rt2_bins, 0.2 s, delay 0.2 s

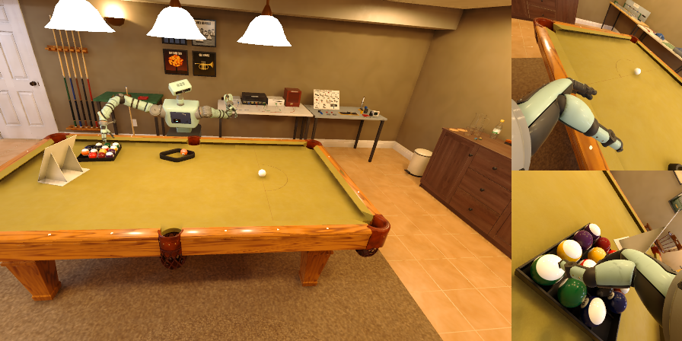R 521 -545 94, -4 -4 -100, 99 14 -4, 30, tips 66 21 89, 18 73 106, 3 55 105. L 244 471 273, 80 -38 -47, -22 -91 35, 81, tips 13 10 103, 18 -89 104, 3 -89 105. Base. Camera 2586 453 973, -87 11 -48, 9 99 7

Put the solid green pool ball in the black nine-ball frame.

0 128 126 126 128 128 128 159 128 128 128 128 128 128 128 128 128 128 128 128 128 128 128 0 128 128 128 128 128 128 128 128 128 128 128 128
